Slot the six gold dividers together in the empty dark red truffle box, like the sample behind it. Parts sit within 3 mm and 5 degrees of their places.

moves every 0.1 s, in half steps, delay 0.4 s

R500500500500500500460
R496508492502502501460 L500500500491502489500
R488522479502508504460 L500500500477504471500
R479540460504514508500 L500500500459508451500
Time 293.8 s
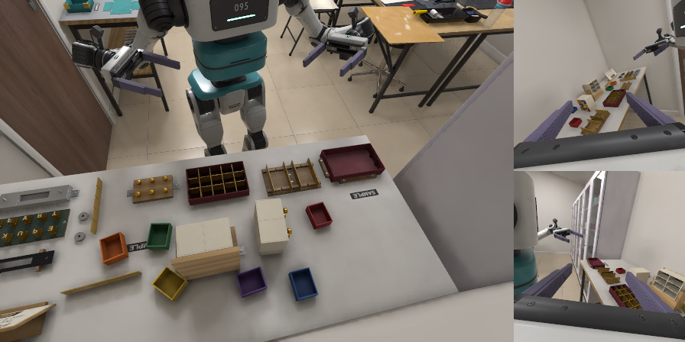C557 R442619415597511479479500402128e385651493 L560617435436512424428523565128e582649546

R472558443507522510460 L500500500443510432500
R469568433511528513460 L500500500433512422500
R468570431512530514460 L500500500431512418500
R470568432511530515471 L500500500431512418500
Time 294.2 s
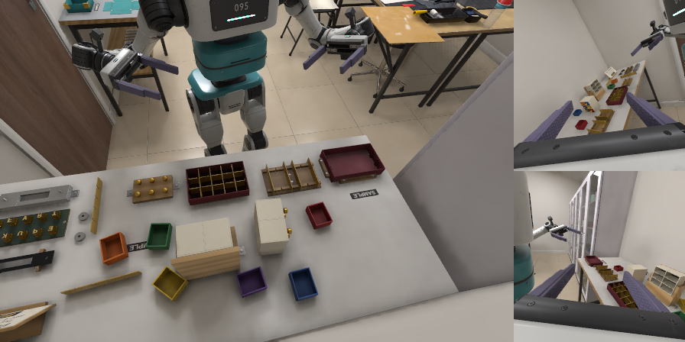C557 R440622412596514475475501403105e385651493 L560617435436512424434542562128e581650545

R472564433511530515500 L500500500433512418500
R473560434514532515500 L500500500433512418500
R473556434515532513500 L498500499431514418500
R472550433517530514500 L500500500431514418500e480518466
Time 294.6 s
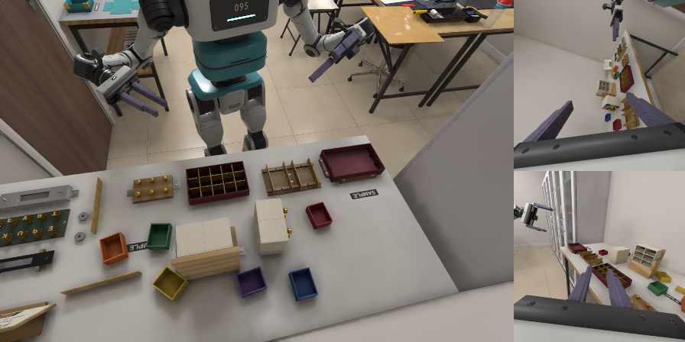C557 R433637397587525458456505410026e386651493 L560617435436511424481594530128e576656539

R471544430517530514500 L500500500432512419500
R468540431517528514500 L500500500431512418500
R463534432518528516500 L500500500431512418500
R458528431520528517500 L500500500432512419500
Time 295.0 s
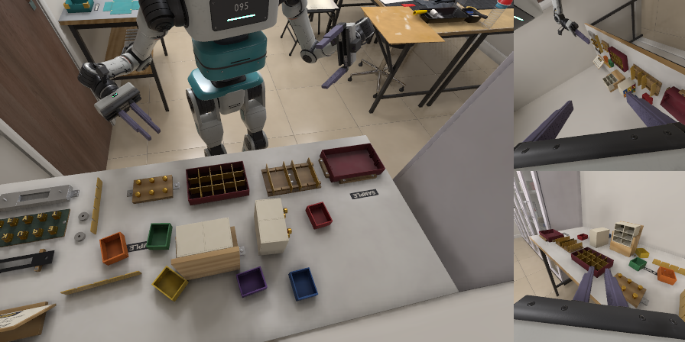C557 R427650383573539443436509424025e385652491 L560617435435511424542588477128e573660533

R453522432518526516500 L500500500432512417500
R446518434518526516500 L501500498432512417500
R441514435521526515500 L500500500432512419500e485508472
R433512435523524516500 L500500500432512419500
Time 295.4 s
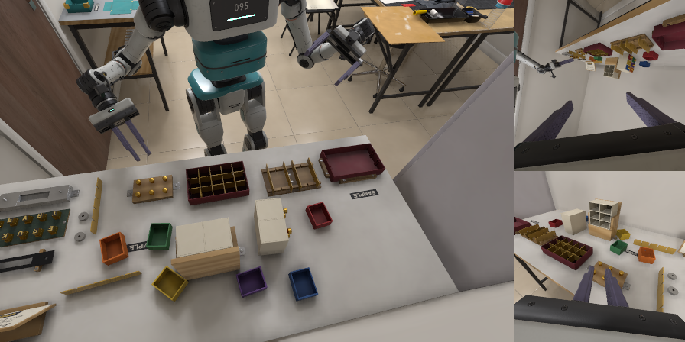C557 R420659367554555436420510440025e379650482 L560617435435511424575526439128e569663527

R428512436522524518500 L498500499431512418500
R425512439520522517500 L512504504443510432500
R422512444518520516500 L535508513461506455500
R432512454515516513500 L558514519473506469500e524490517
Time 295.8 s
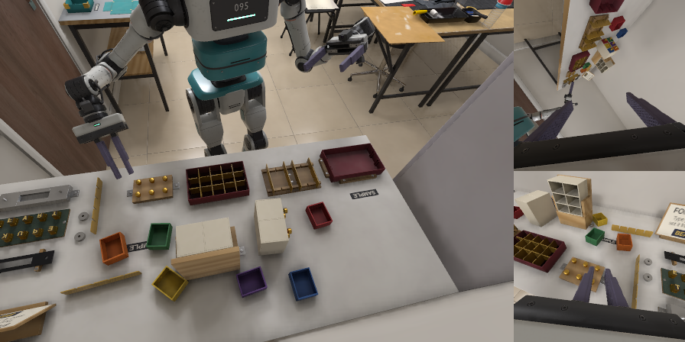C557 R407663352535570438409508458025e371645465 L560617435436512424561447440128e566664521

R453512469509510509500 L576518525478504472500e539482528
R474510484 L582518527479504475500e542478535
R492508494 L577518526481504479500e542476535
R501506498 L565516522486502482500e534478532
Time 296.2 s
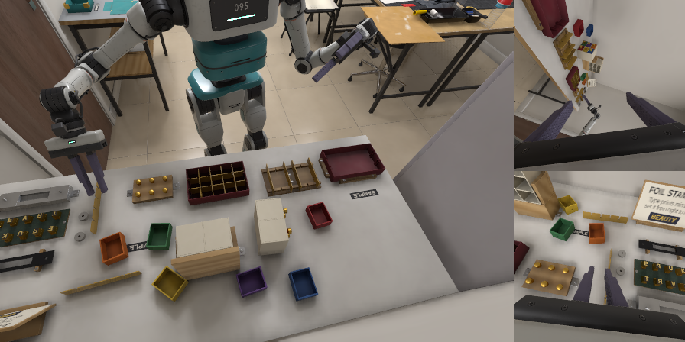C557 R390666339516582445403502474025e365634447 L565618437436511424524409466128e565665518

L548510515489500485500e528478530
L529506508494500491500e518484523
Le507494510
L502500501500500500500
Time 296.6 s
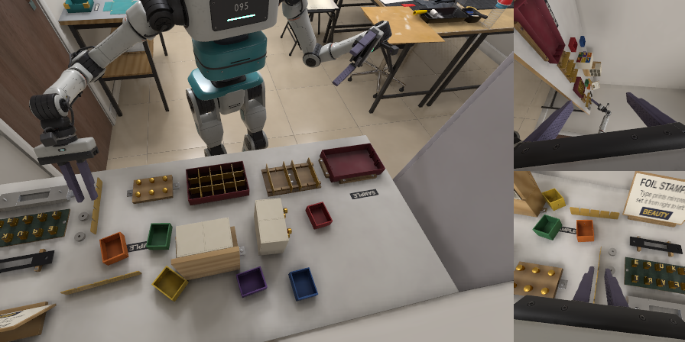C557 R386668336513584447403500477025e364631443 L582623443435511425506402480128e574660525

hold
L500500500
R499508502
R500520503
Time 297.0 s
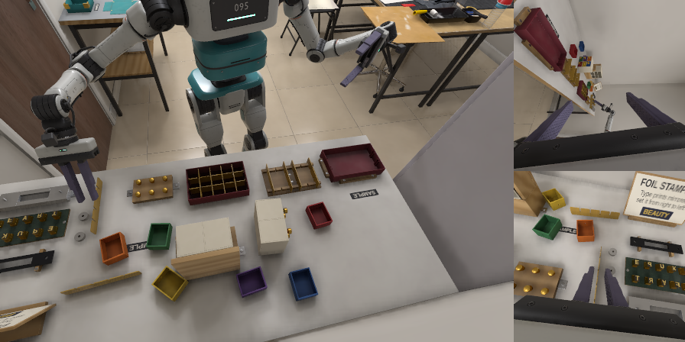C557 R386668336513584447403500477025e364631443 L588624444436512424501401484128e578657530

R500528503
R502530501
R502532501
R502530501
R500518500
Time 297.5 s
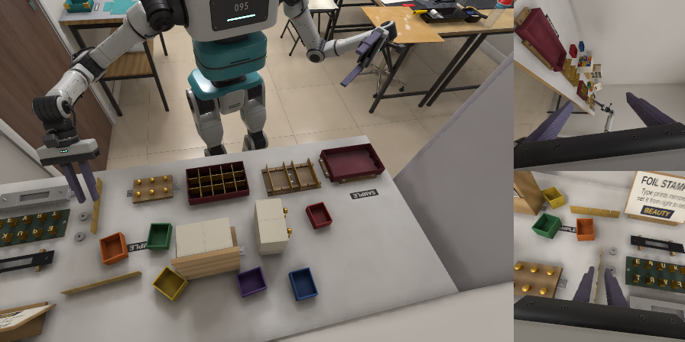C557 R386670336513584447403500477025e364632444 L588624444436512424500401484128e578657530

hold
hold
R500500500502500501474
hold
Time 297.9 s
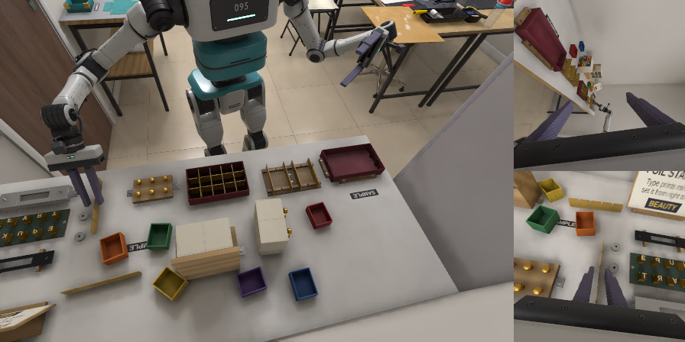C557 R386677336513584447403500477025e365634445 L588624444436512424500401484128e578657530

R500500500500500500500
hold
hold
hold
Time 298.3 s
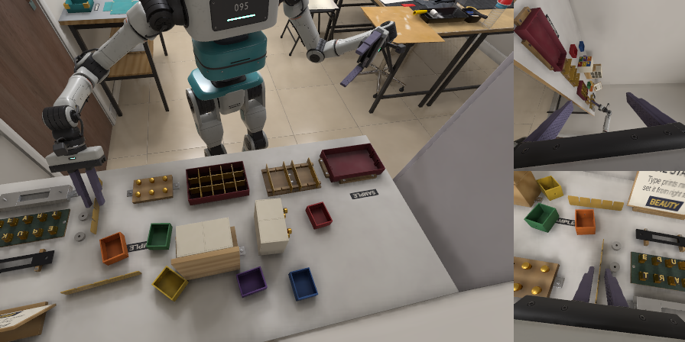C557 R386678336512584447403500477025e365634445 L588624444436512424501401484128e578657530

hold
R500488500
R500472500
R505456503
R516444509
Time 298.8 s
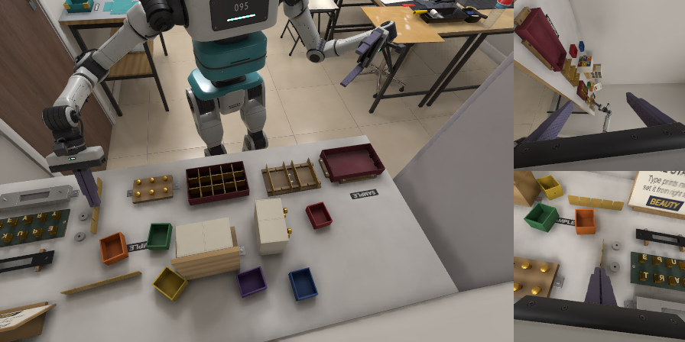C557 R386678336512584447403500477001e365634445 L588624444436512424501401484128e578657530

R538444520
R559452530
R572460537
R574464538
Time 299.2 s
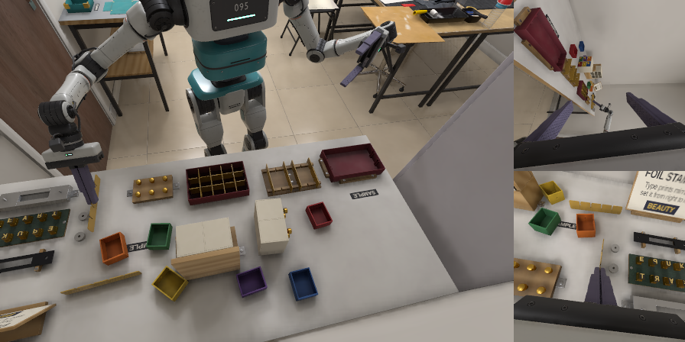C557 R386672337512584447403500477001e364632444 L588624444436512424501401484128e578657530

R561468531
R541474522
R522484511
hold
